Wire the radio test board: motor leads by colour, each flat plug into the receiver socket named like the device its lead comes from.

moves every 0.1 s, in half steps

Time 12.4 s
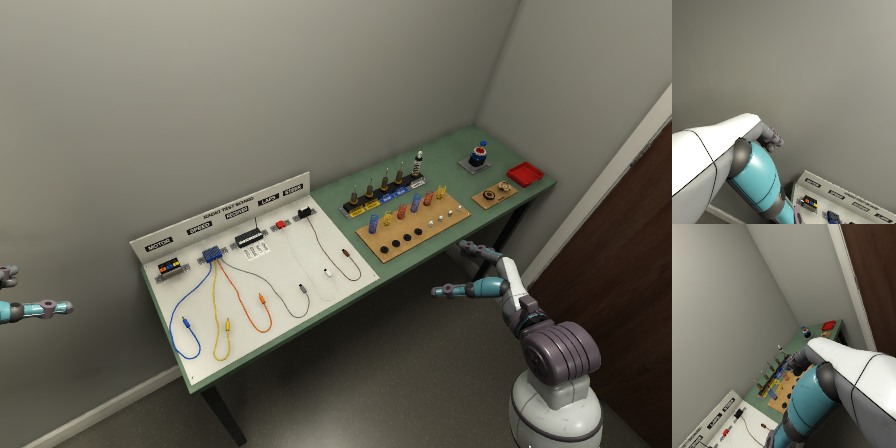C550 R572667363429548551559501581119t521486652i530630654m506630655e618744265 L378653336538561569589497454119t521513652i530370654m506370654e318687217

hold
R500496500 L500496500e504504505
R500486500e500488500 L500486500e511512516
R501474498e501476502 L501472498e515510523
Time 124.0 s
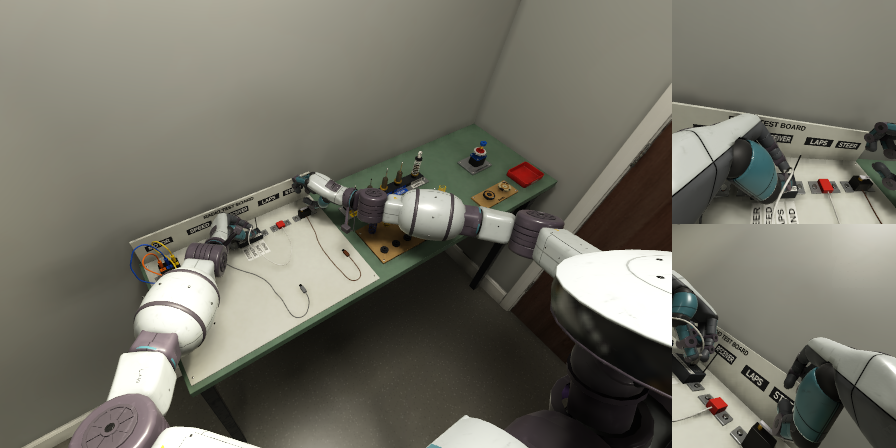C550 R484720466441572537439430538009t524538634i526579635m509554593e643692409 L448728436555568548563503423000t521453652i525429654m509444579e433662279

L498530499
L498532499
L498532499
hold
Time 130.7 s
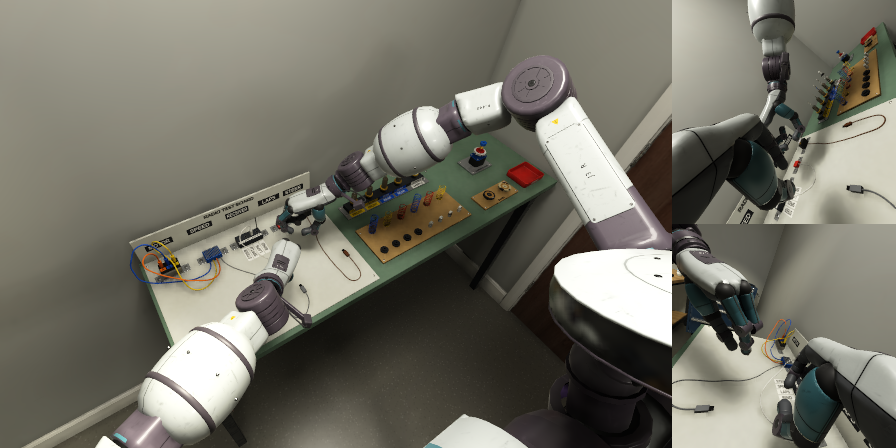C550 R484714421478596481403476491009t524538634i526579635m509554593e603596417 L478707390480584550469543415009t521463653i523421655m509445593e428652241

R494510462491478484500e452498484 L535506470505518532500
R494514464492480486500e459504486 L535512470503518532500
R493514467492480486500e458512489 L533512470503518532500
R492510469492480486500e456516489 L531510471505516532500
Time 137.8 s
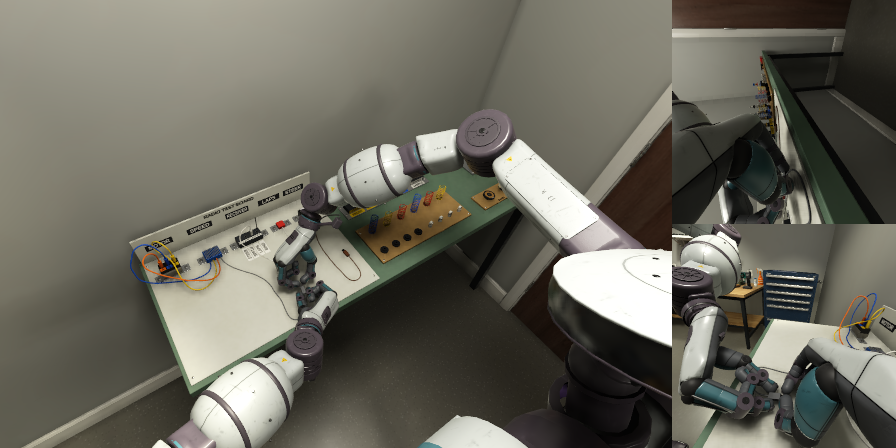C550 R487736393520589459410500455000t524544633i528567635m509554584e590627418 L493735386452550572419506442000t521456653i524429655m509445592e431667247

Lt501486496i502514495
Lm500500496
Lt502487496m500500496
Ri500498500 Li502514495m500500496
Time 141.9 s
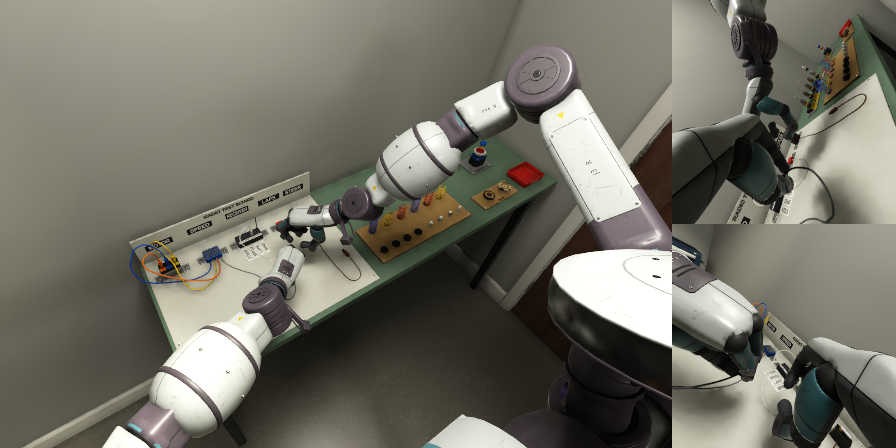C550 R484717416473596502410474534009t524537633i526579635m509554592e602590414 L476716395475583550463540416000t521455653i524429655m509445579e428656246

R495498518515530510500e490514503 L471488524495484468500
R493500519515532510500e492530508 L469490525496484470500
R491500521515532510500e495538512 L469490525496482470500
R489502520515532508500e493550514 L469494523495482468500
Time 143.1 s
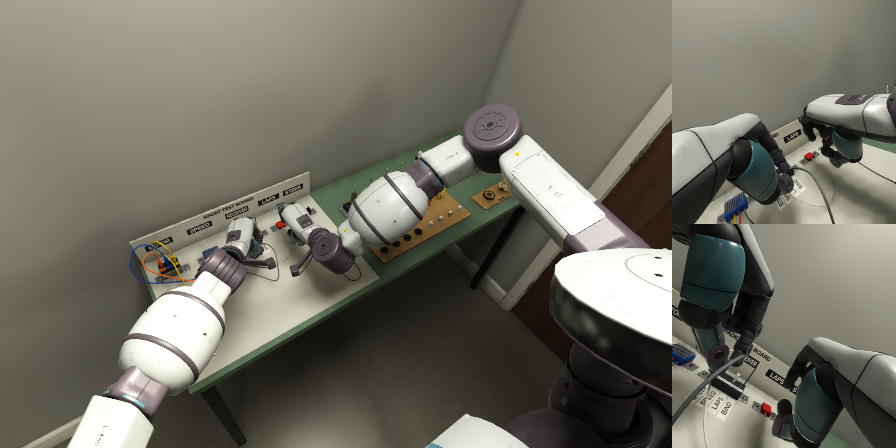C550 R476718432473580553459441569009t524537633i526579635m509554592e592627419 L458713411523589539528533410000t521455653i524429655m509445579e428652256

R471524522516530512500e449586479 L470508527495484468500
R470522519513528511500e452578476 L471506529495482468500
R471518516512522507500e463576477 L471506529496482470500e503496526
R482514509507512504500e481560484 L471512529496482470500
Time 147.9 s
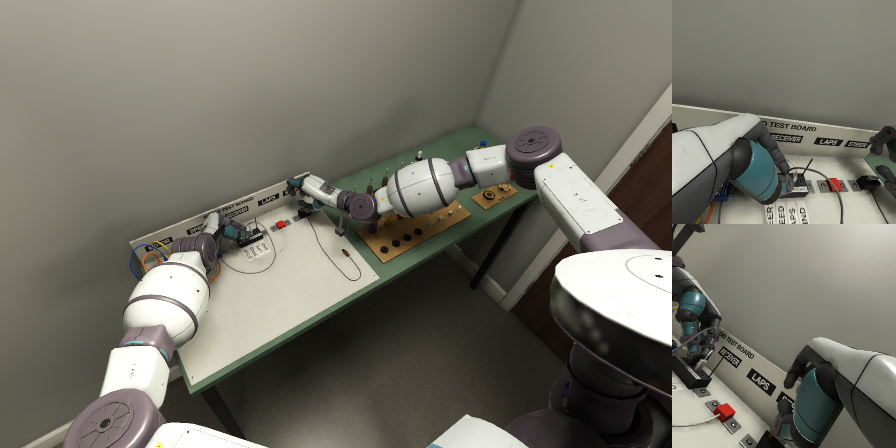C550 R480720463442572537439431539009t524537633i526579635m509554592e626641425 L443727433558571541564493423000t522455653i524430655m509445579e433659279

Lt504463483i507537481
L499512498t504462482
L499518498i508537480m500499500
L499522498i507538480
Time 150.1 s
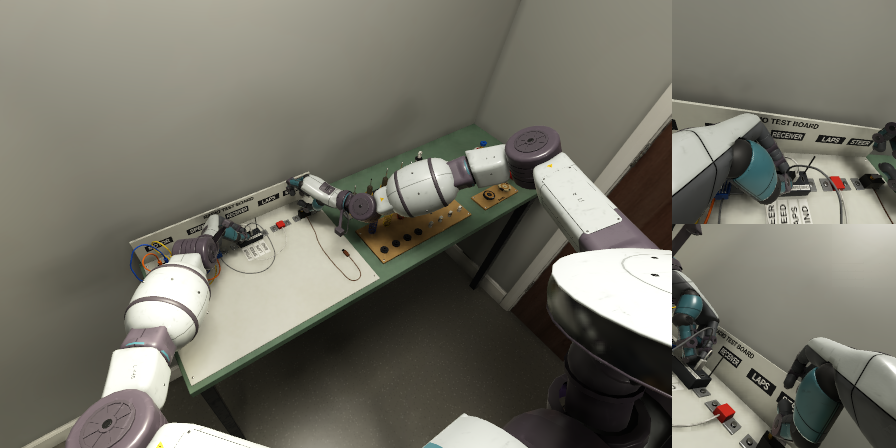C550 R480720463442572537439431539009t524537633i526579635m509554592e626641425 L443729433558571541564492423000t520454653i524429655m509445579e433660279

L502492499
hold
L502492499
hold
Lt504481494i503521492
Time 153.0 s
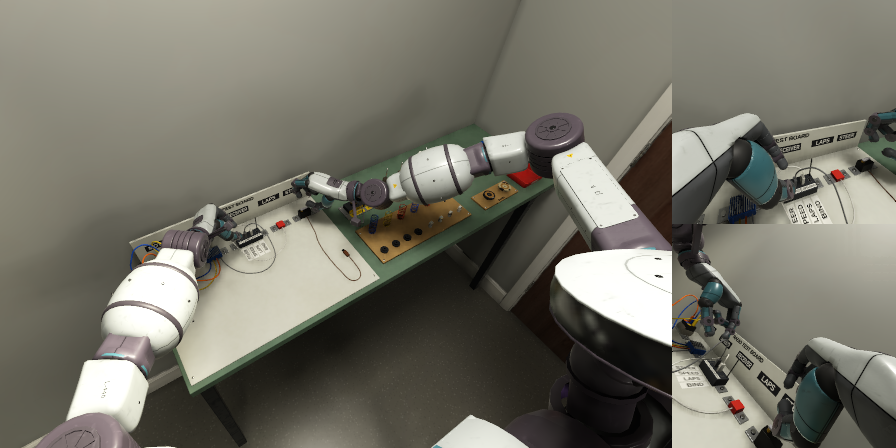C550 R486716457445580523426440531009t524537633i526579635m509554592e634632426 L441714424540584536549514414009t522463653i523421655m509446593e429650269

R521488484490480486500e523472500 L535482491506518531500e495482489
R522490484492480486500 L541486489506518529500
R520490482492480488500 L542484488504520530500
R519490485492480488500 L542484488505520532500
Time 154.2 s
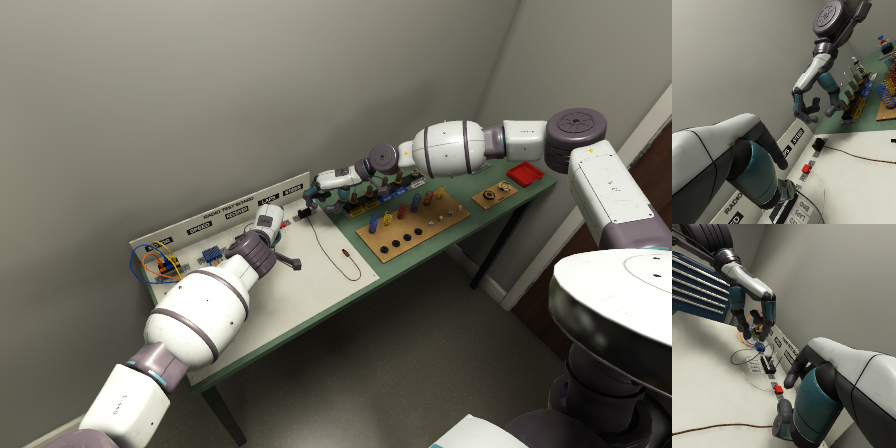C550 R500714445469594489405469502009t524537633i526579635m509554592e643628426 L470707417491590542488541409008t522463653i523421655m509446593e428651265

R515502486492480486500 L562498485506518531500e502502508
R515504486492482488500 L565498487504518530500
R515506488492482488500 L565502487504518530500
R515508488492480486500 L565504487505518532500
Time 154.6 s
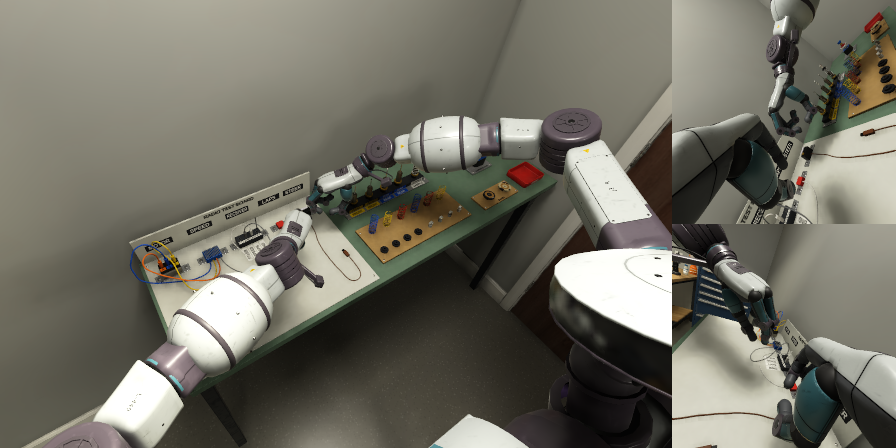C550 R504715442480596480403478489009t524537633i526579635m509554592e640629426 L484707413476584548467539414009t522463653i523421655m509446593e429652267

R513510488492480486500 L567506486505518532500
R511510489492482486500 L569504487504518530500
R513512488492482486500 L569508485504518530500
R513512488492482488500 L569508485506518531500e508506531
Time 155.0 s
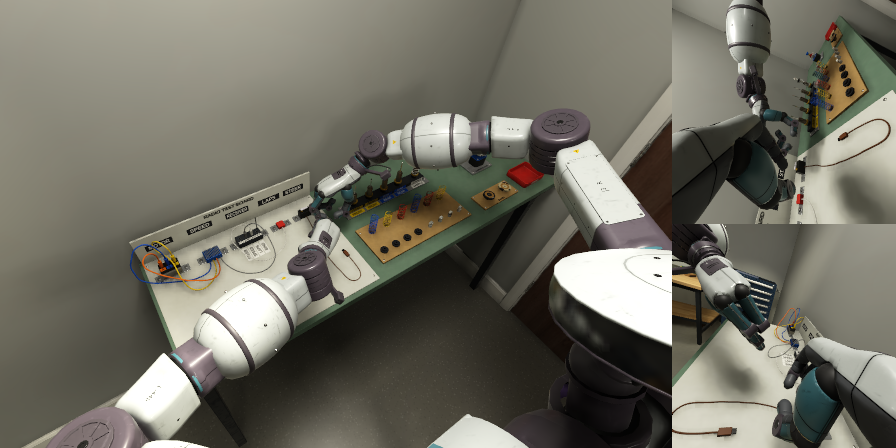C550 R507717439494596473404487477009t524537633i526579635m509554592e634630426 L498707411464575555447532422008t522463653i523421655m509446593e430655272

R511514489492480488500 L571512485506520531500
R512514491492480486500 L569514487505518532500
R509520489492482486500 L567520486505518532500
R510522491492482486500 L567520486504518530500
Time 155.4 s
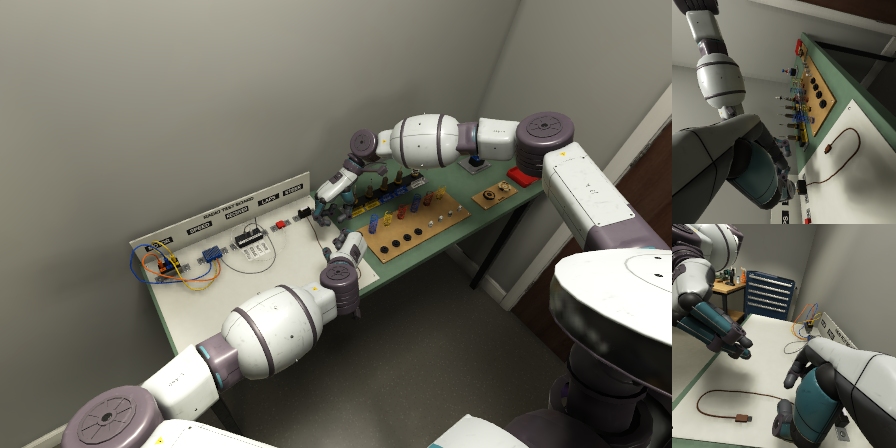C550 R510721436507594467407494464009t524537633i526579635m509554592e626632426 L513710408456563564430521431009t522463653i523421655m509446593e433657280

R508524492492480486500 L565524487504518530500e516512543
R506526492492482488500 L561528488504518530500e518512545
R506530492495488491500 L553536490504514524500e519520538
R505532495498494494500 L545538492503510518500
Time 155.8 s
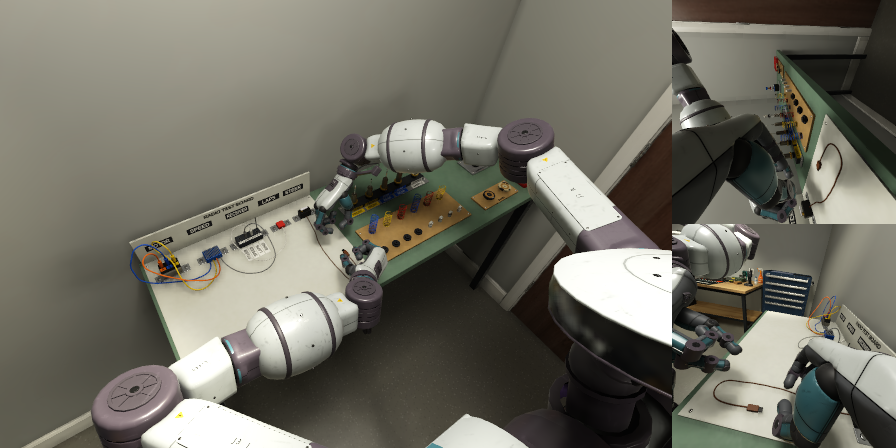C550 R512726435518592464411500454009t524537633i526579635m509554592e618636425 L525716405452551572420508441008t522463653i523421655m509446593e436661288

R504528499 L531538494
R501520498500498500500 L516532498
R499512498 L508522498
L502508499
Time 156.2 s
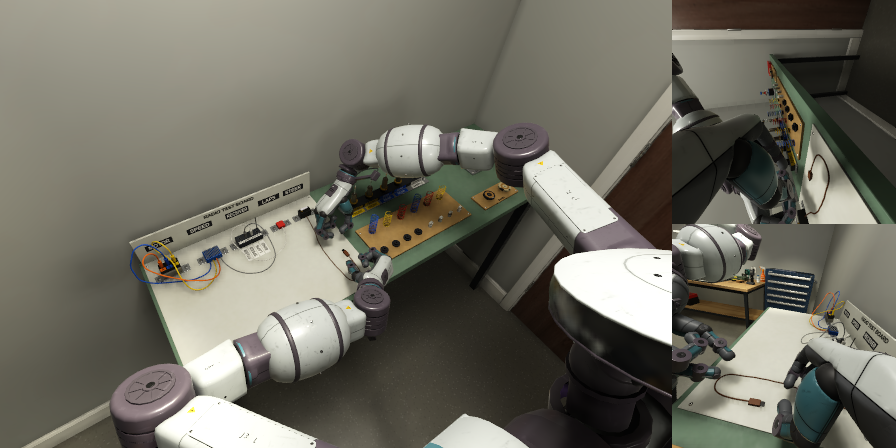C550 R513730434519591464412500453009t524537633i526579635m509554592e616639425 L528722405452549572419506442008t522463653i523421655m509446593e439666291

L500502500
hold
hold
hold
R512514482498500499500 L500512515
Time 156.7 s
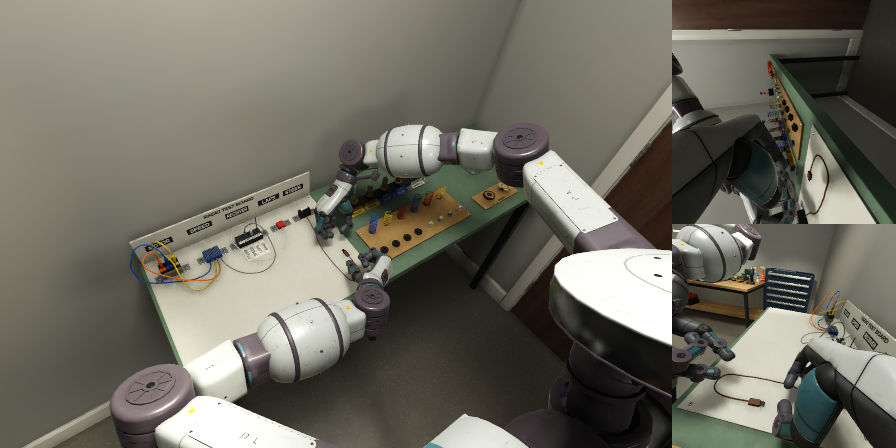C550 R513730434519591464412500453009t524537633i526579635m509554592e616639424 L528722405452550572419506442008t522463653i523421655m509446593e439667291

R521528463495500497500 L498522530
R522538461493498498500 L497528536
R519536470493498498500 L499524535e512510522
R512534482 L498522530500498500500e512508522
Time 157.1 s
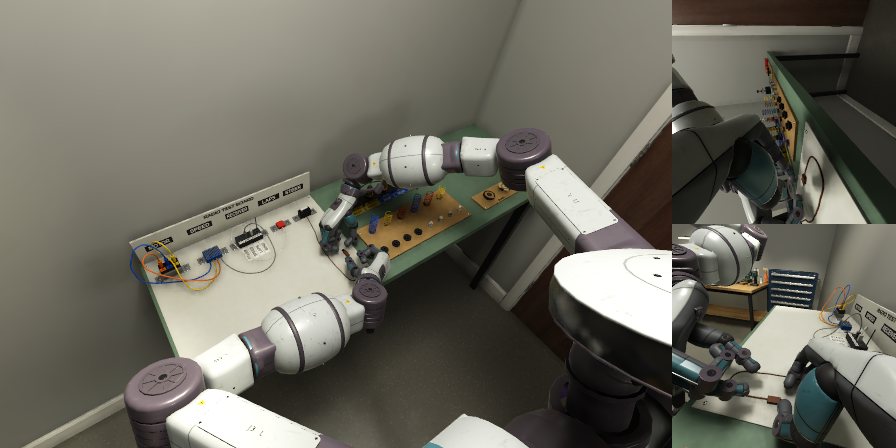C550 R518738426521589460412500452009t524537633i526579635m509554592e619642425 L528728413452550572419506441008t522463653i523421655m509446593e442669295

R506528492 L496516524
R501514496 L499508513
hold
hold
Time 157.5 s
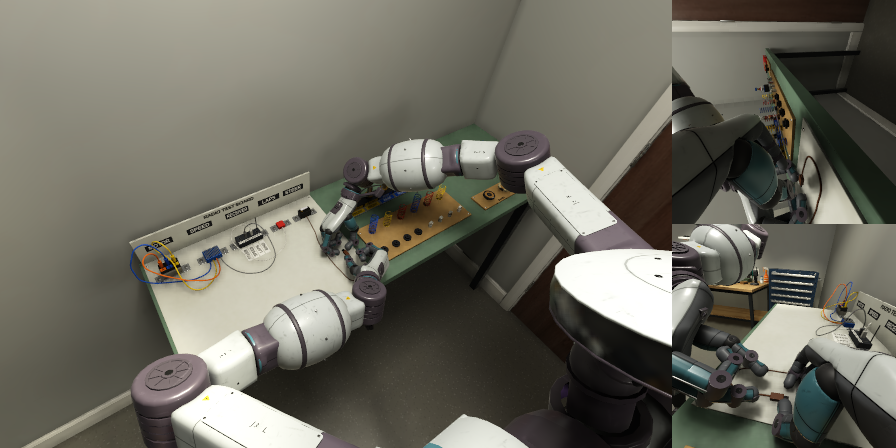C550 R518740425521589460412500452008t524538633i526579635m509554592e619644425 L528730415451550572420506441008t522463653i523421655m509446593e443670297

hold
Rt500501501i500499500
R501502498t499504500i500495500
hold
R499502498t500504500i501495500
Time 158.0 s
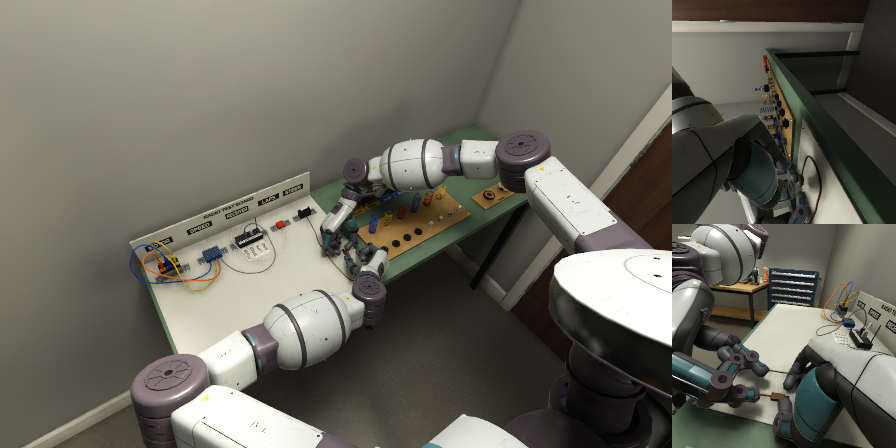C550 R518740425521589460412500452004t524540633i527575635m509554592e620644425 L528730415451550572420506441008t522463653i523421655m509446593e443670297

Rt500503501i501495500
Ri501495500
Rt499502500i500495500
Rt499503500i500495500
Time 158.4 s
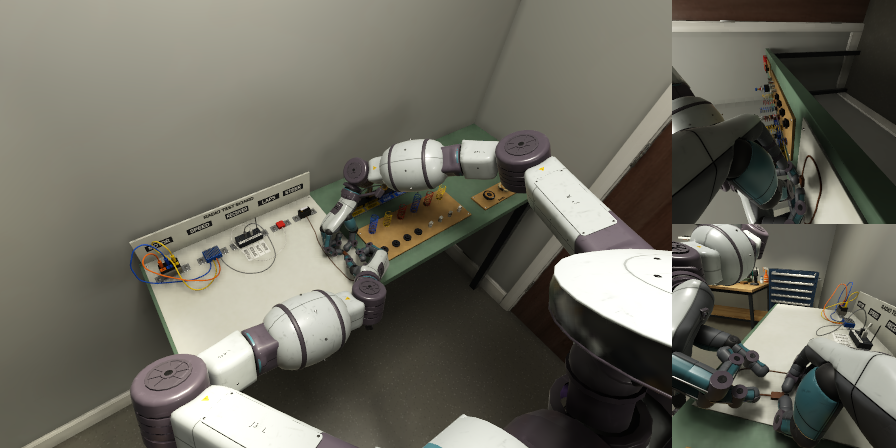C550 R518740425521589460412500452000t525543633i527569635m509554592e620644425 L528730415451550572420506441008t522463653i523421655m509446593e443670297

Rt499500500i500499500
Rt500502499i501498498m500500499
R500502500m500500496
R500492500t500504498i500496498
R500482500t500504499m500500496
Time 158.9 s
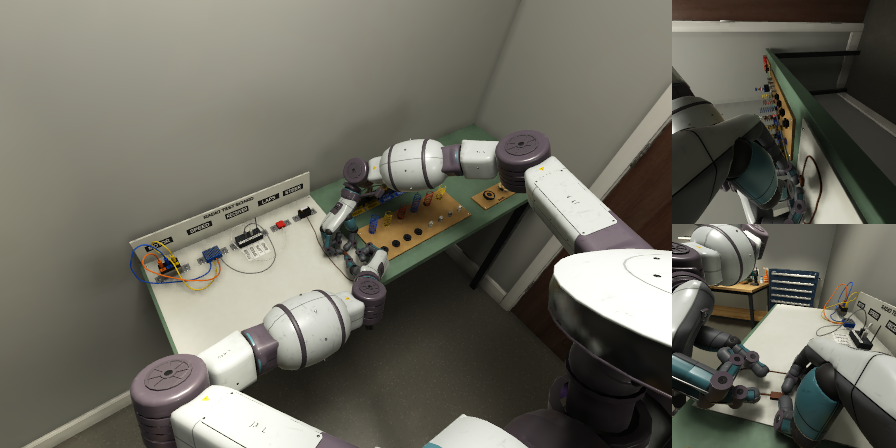C550 R518740425521589460412500452000t524543633i528568635m509554589e620643425 L528730415451550572420506441008t522463653i523421655m509446593e443670297

R500478500i500497499m500500496
R500484500t500502499i500498499m500500496
R500492500
Rt500502499i500498499m500501498
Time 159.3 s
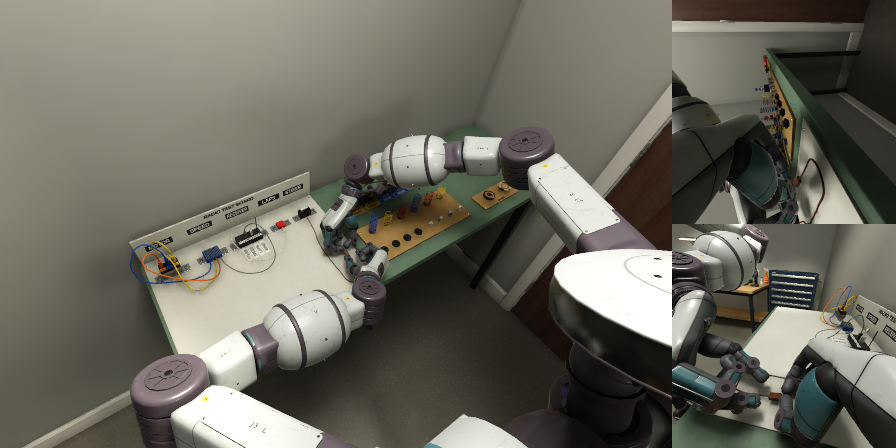C550 R518736425521589460412500452000t524544633i528567635m509554585e621641425 L528729415451550572420506441008t522463653i523421655m509446593e443670297

hold
hold
R500498500 L495510504500502500500
R500496500 L488520508
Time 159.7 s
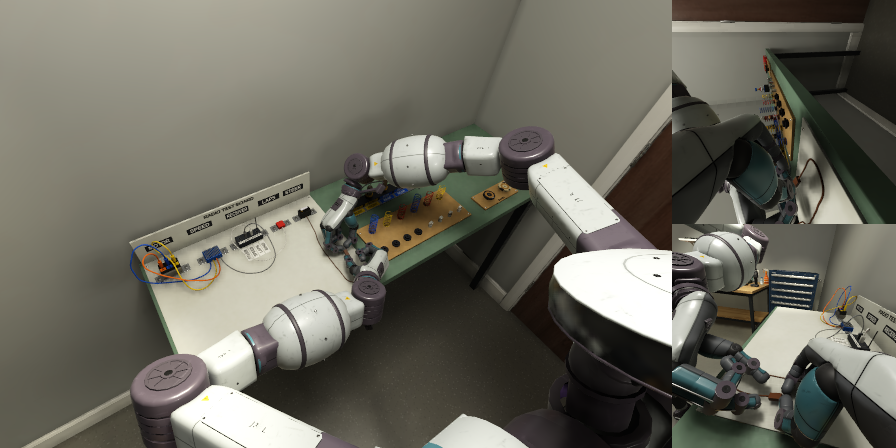C550 R518736425521589460412500452000t524544633i528567635m509555584e621641425 L527730415451550572419506441008t522463653i523421655m509446593e443671297

L484524511500502500500
L486520510500504500500
L492514508
L494508508
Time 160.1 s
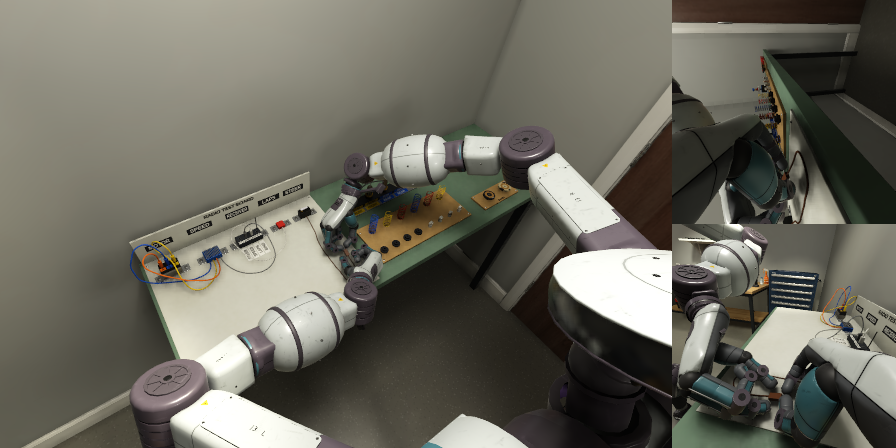C550 R518736425521589460412500452000t524544633i528567635m509555584e621641425 L525734418453550573418506443008t522463653i523421655m509446593e443672295

L497504505
hold
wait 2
L499500502t500496500i500503500
L497500505t500494500i501504500
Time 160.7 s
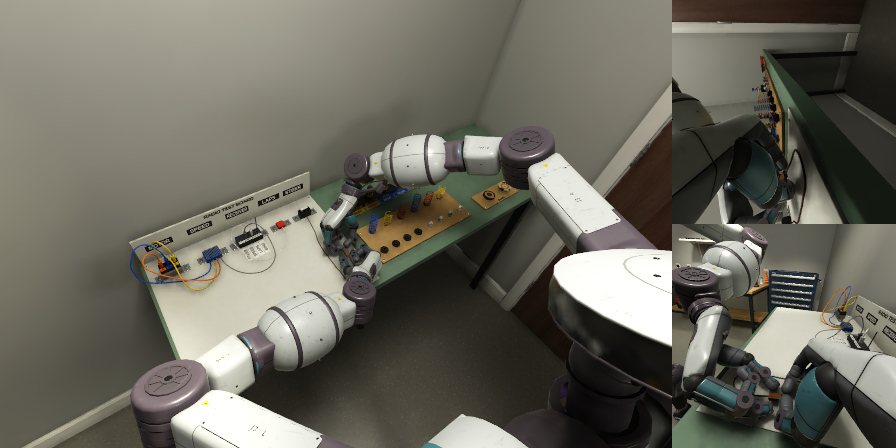C550 R518736425521589460412500452000t524544633i528567635m509555584e621641425 L524735418453550573418506443008t522462653i523422655m509446593e443672295

hold
Lt500495500i501504500
Lt500495500i500504501
Lt500495500i500504500
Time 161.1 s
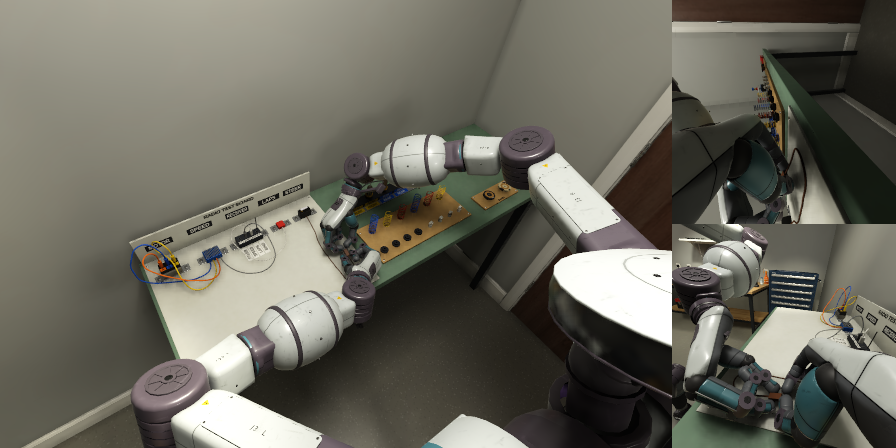C550 R518736425521589460412500452000t524544633i528567635m509555584e621641425 L524735419453550573418506443000t522456654i524426655m509446593e443672296

Lt500498499i500502499
Lt500493497i501507497m500500497
Lt501488495i502512495m500501496
Lt501486495i502513495
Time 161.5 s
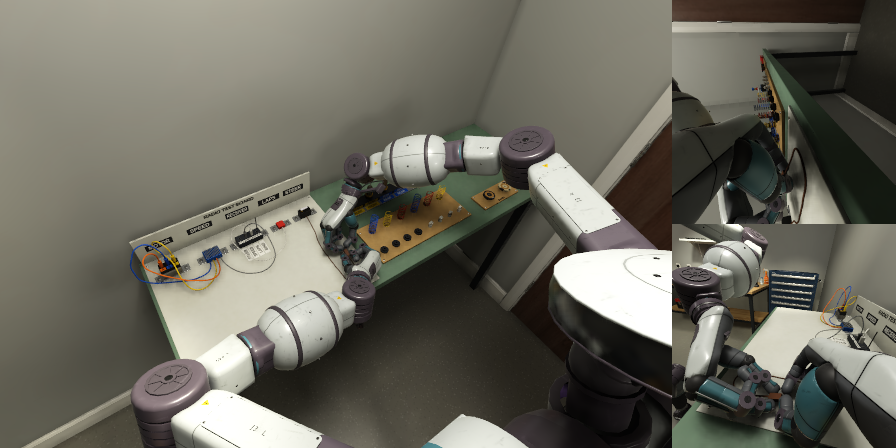C550 R518736425521589460412500452000t524544633i528567635m509555584e621641425 L524735419453550573418506443000t521454653i524428655m509446591e443672296

Li502513496m500500496
Lm500500496
Lm500500496
Rt500501500i500499500 Lm500500496
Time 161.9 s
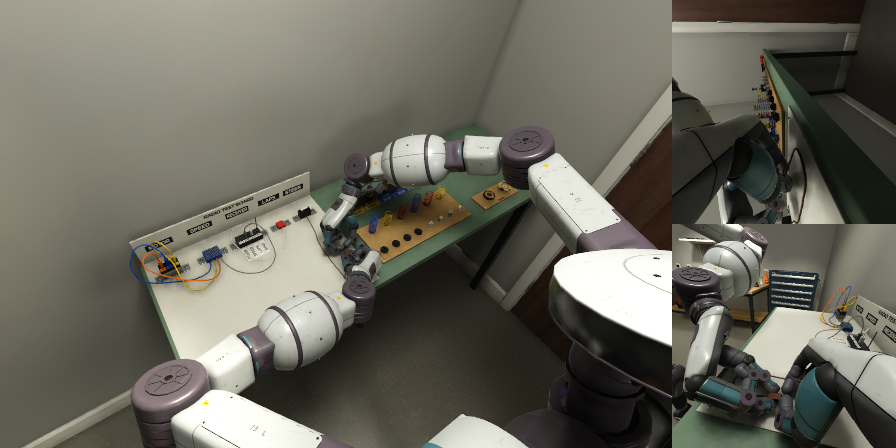C550 R518736425521589460412500452000t524544633i528567635m509555584e621641425 L524735419453550573418506443000t521453652i524428655m509446586e443672296

Rt500499500i500501500
Lm500500496
Rt500498500i500502500
Rt500496500i499506500m500499503 Lm500500497
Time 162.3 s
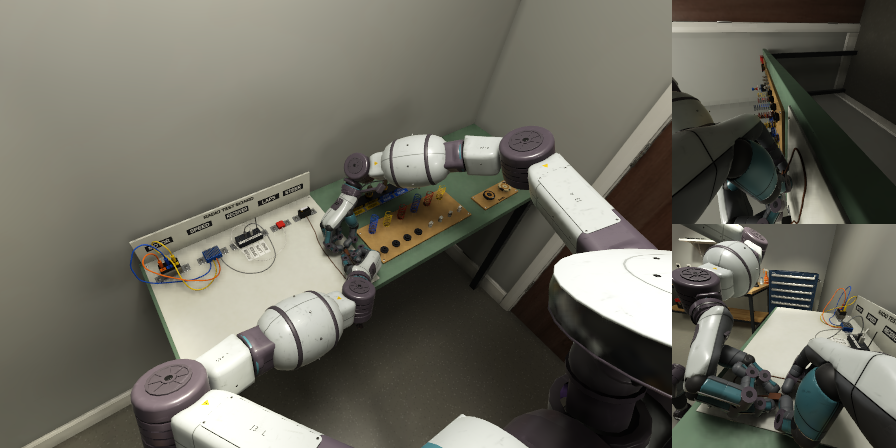C550 R518736425521589460412500452000t524543633i528568635m509555584e621641425 L524735419453550573418506443000t521453652i524428655m509446582e443672296

Rt500493500i499510500m500499506
Ri499509500m500500507 Lt503488496m500499498
Rt500497500m499500505
Rm499500503
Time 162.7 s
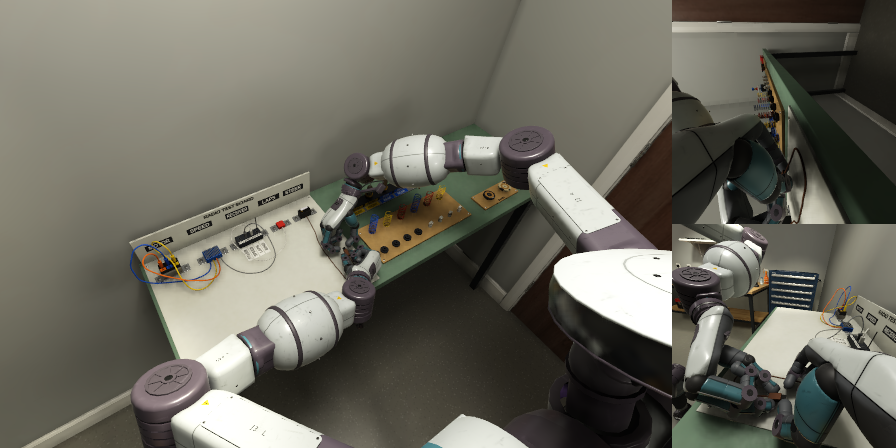C550 R518736425521589460412500452009t524537633i526578635m509554591e621641425 L524735419453550573418506443000t521453652i524428655m509445579e443672296

hold
R495500505m500500501
R492498510
R494498508m500500501
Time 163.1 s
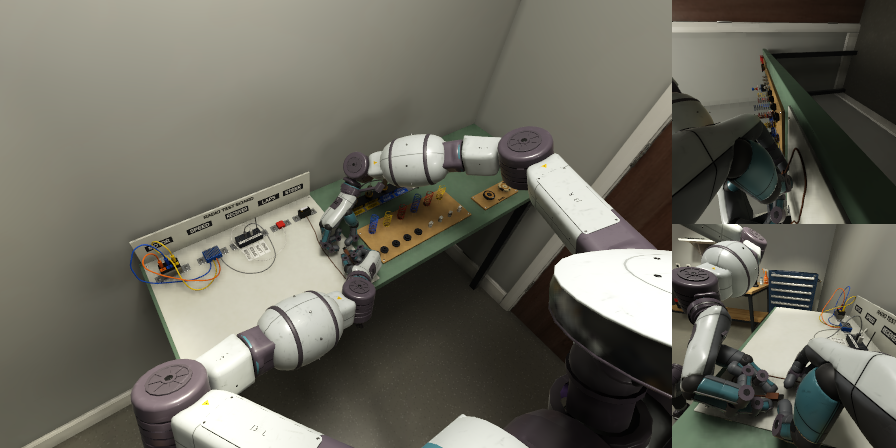C550 R517736426521589460412500452009t524537633i526579635m508554592e620641425 L524735419453550573418506443000t521453652i524428655m509445579e443672296

hold
hold
hold
R497488513
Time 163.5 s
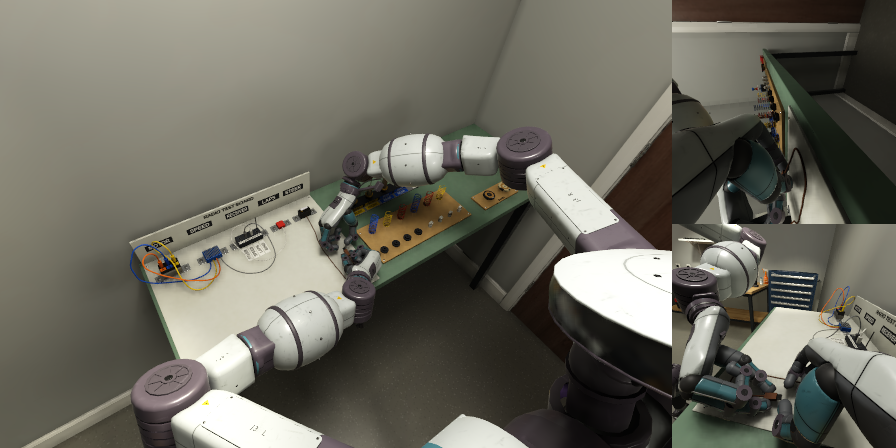C550 R517735427521589460412500452009t524537633i526579635m508554593e619641425 L524735419453550573418506443000t521453652i524428655m509445579e443672296

R494474524
R493462527502506501500 L500496500
R496458522505512503500 L499490498e497486503
R496462516510522508500 L493478496
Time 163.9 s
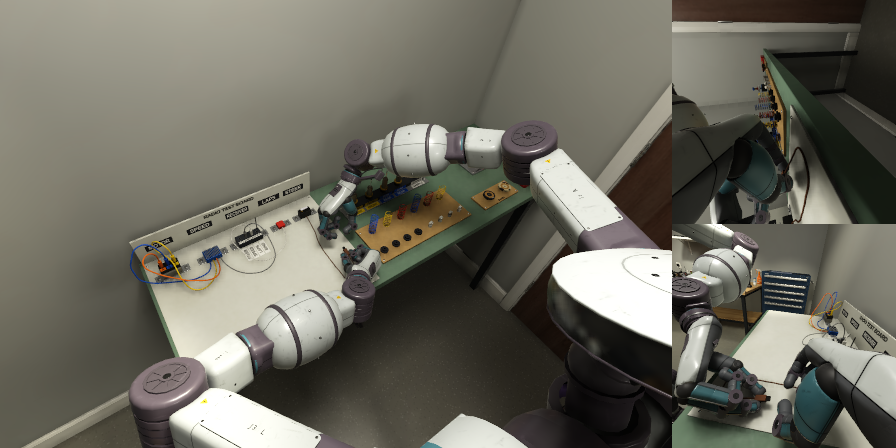C550 R515727432517591461409499458009t524537633i526579635m508554593e621637425 L524733419453550573418506443000t521453652i524428655m509445579e443671296

R496472507513528511500 L486470493499500498500
R495480505515532510500 L475466490499496490500
R493480504515534510500 L464462491497490482500
R490482501514532513500 L456464491495486474500
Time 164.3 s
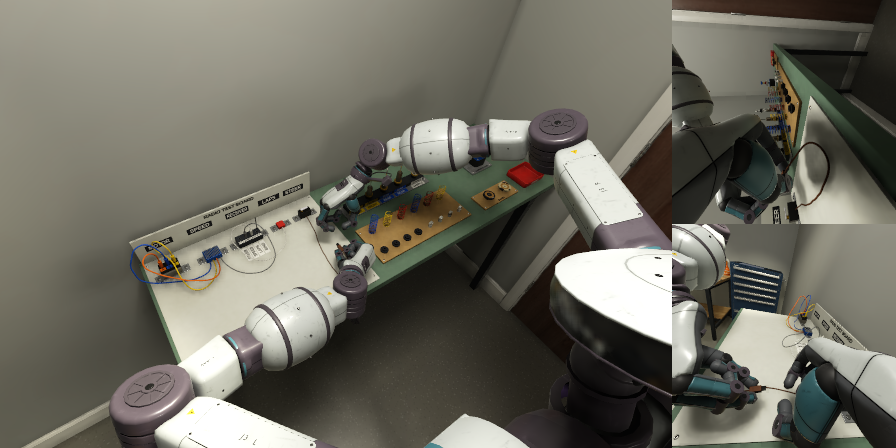C550 R513723434502595469402496480009t524537633i526579635m508554593e633630426 L518726417455555570422513439000t521453652i524428655m509445579e439667291

R487482499514532513500 L455468494494482469500e479482462
R487486499515532510500 L455472496495482468500e482486464
R484486500516532512500 L453474496495482468500e484488463
R481488497516532512500 L449476495495482468500e485490461
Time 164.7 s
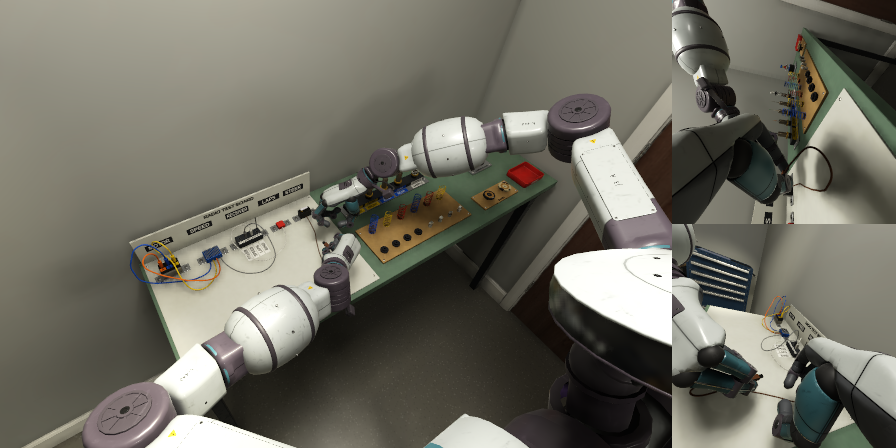C550 R509720434488597481401488503009t524537633i526579635m508554593e640620425 L508721415461569561436527428000t521453652i524428655m509445579e435663283

R478488494515532510500 L449478497495482468500
R475488492513532511500 L449482497495482468500
R478490494514530513500e419384470 L449484497496484470500
R481490499511522511500e442430478 L463488500498488476500
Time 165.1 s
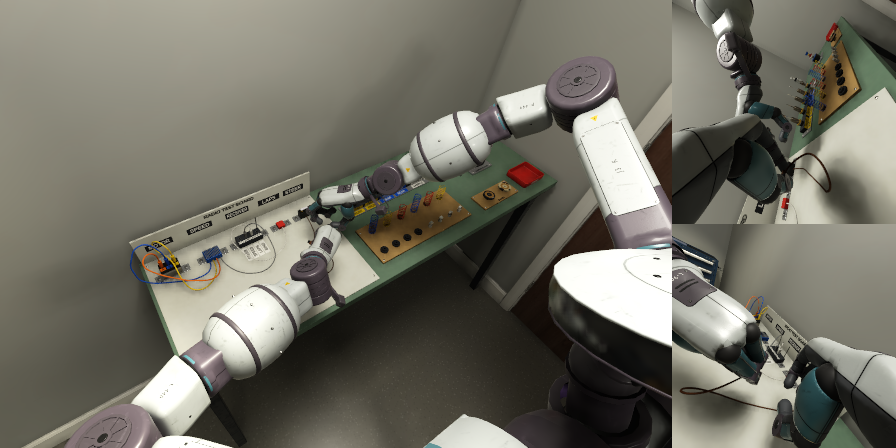C550 R504717433476597495405478524009t524537633i526579635m508554593e629598421 L497717414471579554453537420000t521453652i524428655m509445579e432662275

R488496503510516506500e479482493 L475492501498492484500
R494504502506514500500e501506502 L486496502497494490500
R496502501506512500500 L486494502497494490500
R491498498505510503500 L482494501499494488500
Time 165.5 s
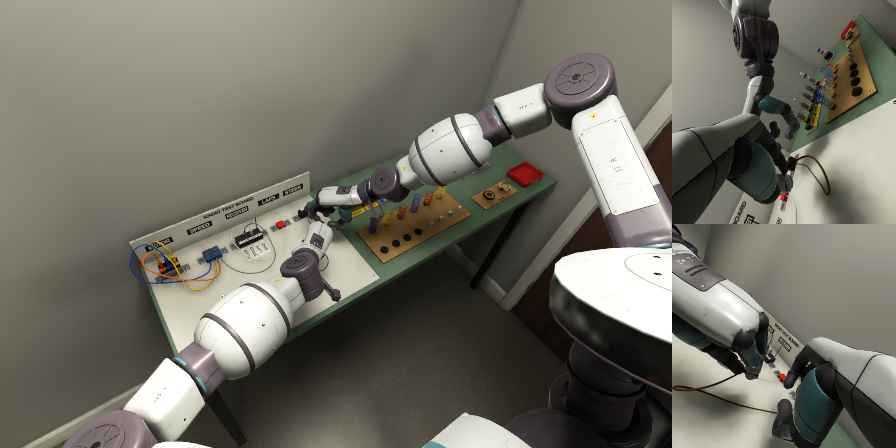C550 R502717435474596502409475532009t524537633i526579635m508554593e627596421 L494716415476582551460540417000t521453652i524428655m509445579e432660272

R486498493507514504500e494506502 L472496497498492486500
R476498494510524508500e486516504 L460492498496488478500
R470498496513530511500e481524505 L452488500496484470500
R467500494515532510500e477538508 L449490502495482468500
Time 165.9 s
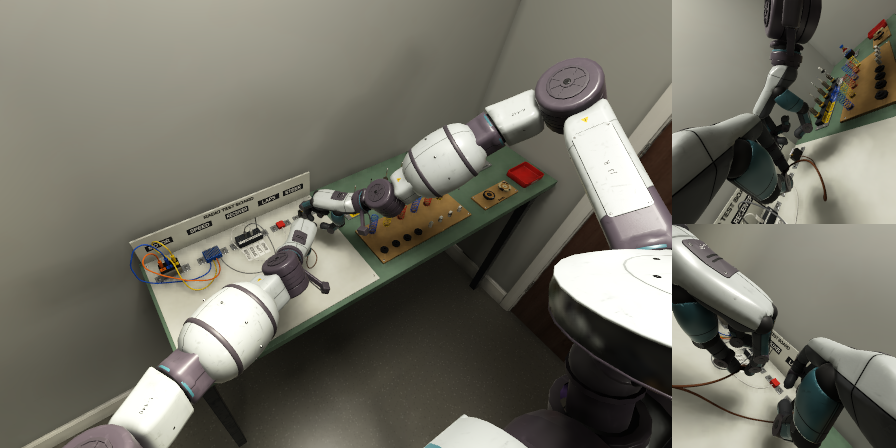C550 R497716434469594515417466545009t524537633i526579635m508554593e624599421 L486715414486587547476543413000t521453652i524428655m509445579e430659268

R465500495515532510500e476550511 L447492502494482469500
R462498496516532512500e467560509 L447490504495484468500t503489497i502514495m500499499
R461504494516532512500e465572509 L447494502495482468500
R457504495516532512500e456580506 L447496502495482468500
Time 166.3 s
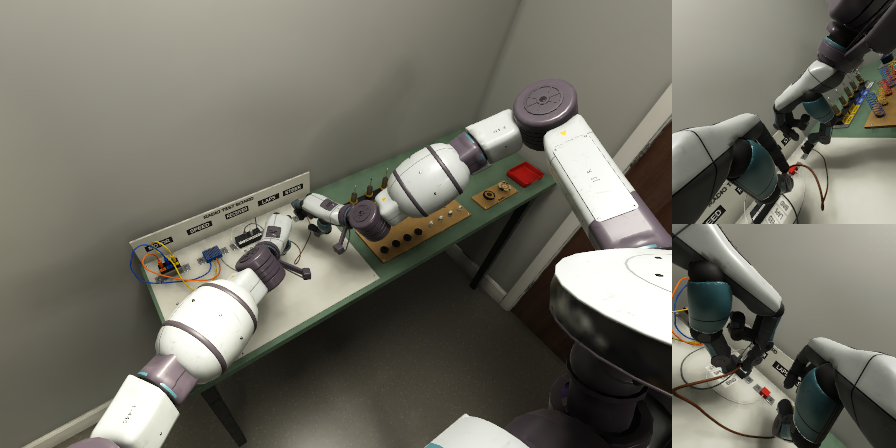C550 R489716433468589532433455559009t524537633i526579635m508554593e617611423 L475713415502591542499542409000t522454653i524428654m509444578e429657263

R457510495515534510500e444580501 L449500503495484468500
R453508496516534512500e423566490 L448496506495482468500
R451512497516532512500 L448498506494482469500
R448512498518532512500 L448500506495482468500
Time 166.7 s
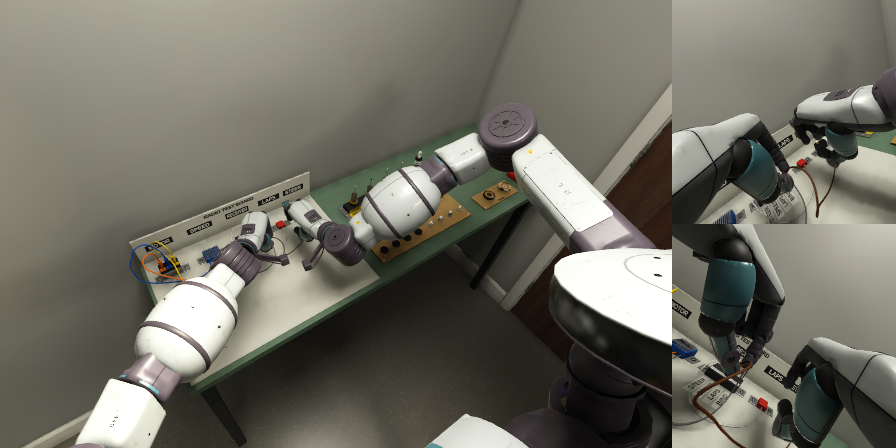C550 R479718434471582549453443568009t524537633i526579635m508554593e603625422 L464712416519590540520536409000t522454653i524428654m509444578e428654261

R446516498518532512500 L450504505495482468500
R444518501516532512500 L452506507495482468500
R447518502515530510500e419574462 L453504509495484468500e498482507
R455520504513524509500e441582466 L453506511494484469500
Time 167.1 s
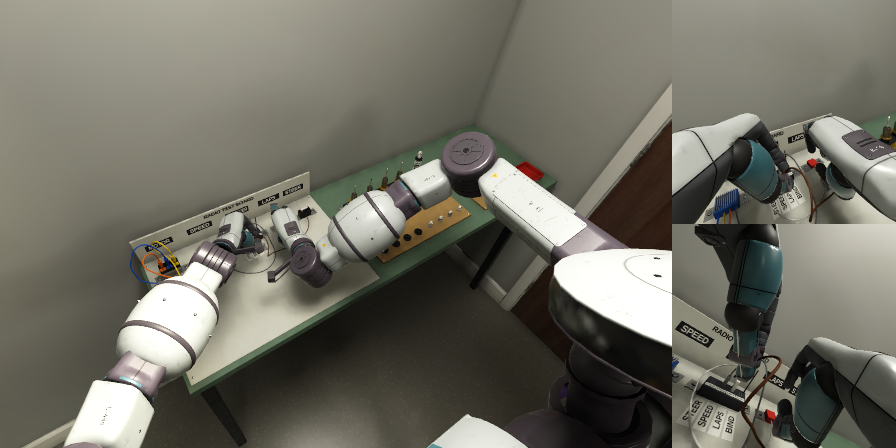C550 R468721434478575563473434570009t524537633i526579635m508554593e584640415 L454713418535585540539525412000t522454653i524428654m509444578e428652261

R468516505510518508500e464574475 L454506513494482471500
R483510505e486552485 L459512515494482469500
R492502502502504501500e498528494 L459514515495482468500
L460514519495482468500
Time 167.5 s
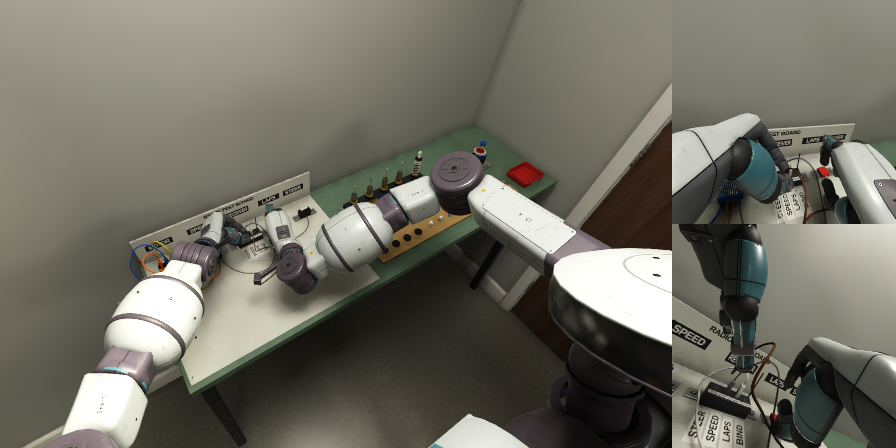C550 R465723435481572566480431569009t524537633i526579635m508554593e580651411 L446716421550576542555509417000t522454653i524428654m509444578e428651264

L464522520494484471500
L468524527495486474500
L475528530497488480500
L485526529
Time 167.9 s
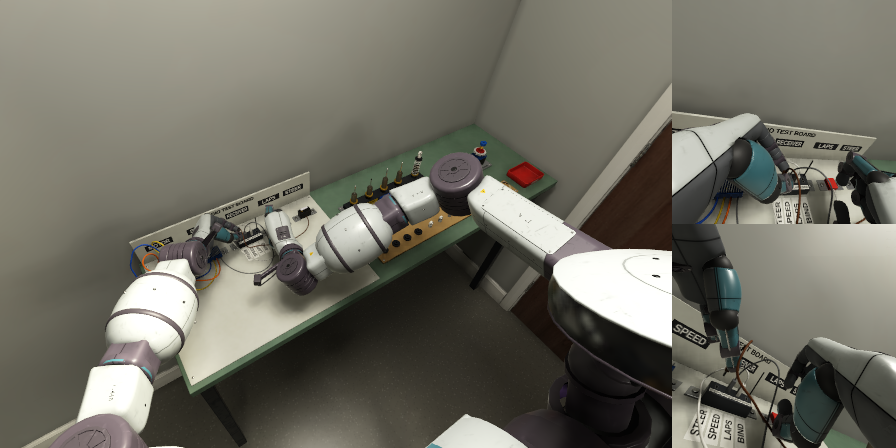C550 R465723435481572566480431569009t524537633i526579635m508554593e580651411 L440721427559568544563496422000t522454653i524428654m509444578e430656270

L490518523
L497510513500498500500
L499504504
hold
